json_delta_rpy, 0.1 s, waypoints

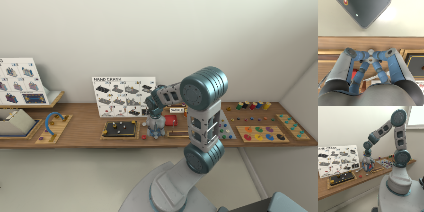R 333 -180 74, 0 0 -100, 100 4 0, 19, tips 0 -19 156, 19 0 157, 0 19 157, -20 0 156. Base. Head -43 45. Camera -1 107 742, 52 -48 -71, -68 -73 0

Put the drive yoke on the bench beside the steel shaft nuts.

{"arm": {"position": {"x": 0.0, "y": 0.0, "z": -20.0}, "rotation": {"roll": -0.1, "pitch": 0.4, "yaw": -0.6}, "grip": 0.03, "thumb": {"thumb_x": 0.0, "thumb_y": 12.2, "thumb_z": -5.9}, "index": {"index_x": -21.2, "index_y": 0.0, "index_z": -11.4}, "middle": {"middle_x": 1.0, "middle_y": -21.8, "middle_z": -12.8}, "ring": {"ring_x": 18.5, "ring_y": 0.0, "ring_z": -9.9}}, "base": {"forward": 0.0, "left": 0.0, "turn_left": -0.1}, "head": {"pan": 0.3, "tilt": 0.0}}
